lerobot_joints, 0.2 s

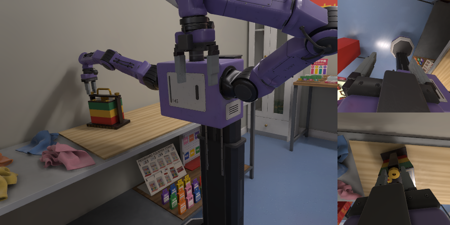R joints 142 61 -97 37 77 -104 11, 111 -849 232, 0 0 -100, -97 -24 0, 39. L joints 159 59 62 115 4 -135 104, 350 240 409, 0 0 -100, 0 -100 0, 94. Torso joints 733. Base. Camera 846 646 510, -66 -70 -28, -71 70 -8
{"right_j1.pos": 142.2, "right_j2.pos": 61.1, "right_j3.pos": -96.8, "right_j4.pos": 36.9, "right_j5.pos": 76.6, "right_j6.pos": -104.3, "right_j7.pos": 10.7, "right_grip.pos": 42, "left_j1.pos": 158.9, "left_j2.pos": 58.8, "left_j3.pos": 61.7, "left_j4.pos": 114.6, "left_j5.pos": 4.0, "left_j6.pos": -135.2, "left_j7.pos": 104.0, "left_grip.pos": 100, "t1.pos": 732.7, "forward.pos": 0.0, "left.pos": 0.0, "turn_left.pos": 0.0}

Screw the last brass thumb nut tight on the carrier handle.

{"right_j1.pos": 142.5, "right_j2.pos": 61.2, "right_j3.pos": -96.8, "right_j4.pos": 36.8, "right_j5.pos": 76.4, "right_j6.pos": -104.4, "right_j7.pos": -23.7, "right_grip.pos": 42, "left_j1.pos": 159.0, "left_j2.pos": 58.8, "left_j3.pos": 61.7, "left_j4.pos": 114.6, "left_j5.pos": 4.2, "left_j6.pos": -135.3, "left_j7.pos": 104.0, "left_grip.pos": 100, "t1.pos": 732.3, "forward.pos": 0.0, "left.pos": 0.0, "turn_left.pos": 0.0}
